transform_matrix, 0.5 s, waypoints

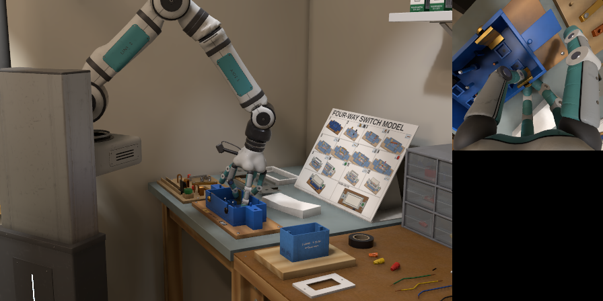R 363 -319 39, -2 27 -96, 80 -58 -18, 12, tips 0 -15 146, 89 -29 145, 8 10 146, -9 11 146, -89 -29 145. Base. Camera -1103 -1153 521, 84 51 -20, 52 -86 -1
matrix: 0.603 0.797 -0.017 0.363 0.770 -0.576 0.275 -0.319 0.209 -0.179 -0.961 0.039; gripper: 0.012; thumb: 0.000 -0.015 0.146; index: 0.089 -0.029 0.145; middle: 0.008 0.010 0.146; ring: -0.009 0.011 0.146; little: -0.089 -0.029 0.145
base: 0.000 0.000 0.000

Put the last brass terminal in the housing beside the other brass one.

matrix: 0.604 0.797 -0.017 0.363 0.770 -0.577 0.274 -0.319 0.209 -0.179 -0.961 0.040; gripper: 0.023; thumb: 0.000 -0.024 0.146; middle: 0.011 0.014 0.146; ring: -0.010 0.015 0.146
